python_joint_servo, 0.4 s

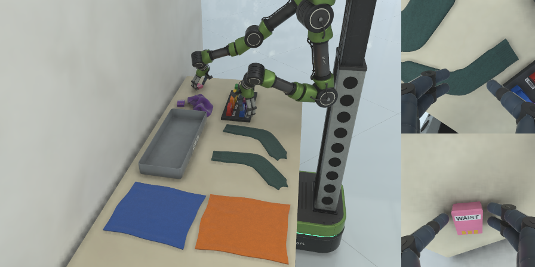R joints -5 43 29 -41 -87 -41, 704 -261 21, 27 -15 -95, 50 87 0, 56, tips 0 -37 146, 12 36 146, -12 36 146. L joints 20 -19 137 -142 99 -57, 345 243 157, 0 0 -100, 64 -77 0, 53, tips 0 36 145, 12 -35 146, -12 -34 146. Torso joints 679. Base. Camera 151 1810 1080, 22 -80 -55, -97 -23 -4
right.servo_j([-0.092, 0.754, 0.513, -0.724, -1.521, -0.708])
right.gripper.move(0.056)
right.move_thumb(0.000, -0.037, 0.146)
right.move_index(0.012, 0.036, 0.146)
right.move_middle(-0.012, 0.036, 0.146)
left.servo_j([0.342, -0.340, 2.397, -2.482, 1.731, -0.998])
left.gripper.move(0.053)
left.move_thumb(0.000, 0.036, 0.145)
left.move_index(0.012, -0.035, 0.146)
left.move_middle(-0.012, -0.034, 0.146)
torso.move(0.679)
base.move(0.000, 0.000, 0.000)

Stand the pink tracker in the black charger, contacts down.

right.servo_j([-0.092, 0.750, 0.522, -0.724, -1.525, -0.711])
right.gripper.move(0.043)
right.move_thumb(0.000, -0.030, 0.146)
right.move_index(0.012, 0.029, 0.146)
right.move_middle(-0.012, 0.029, 0.147)
left.gripper.move(0.054)
left.move_index(0.012, -0.036, 0.146)
left.move_middle(-0.012, -0.035, 0.146)
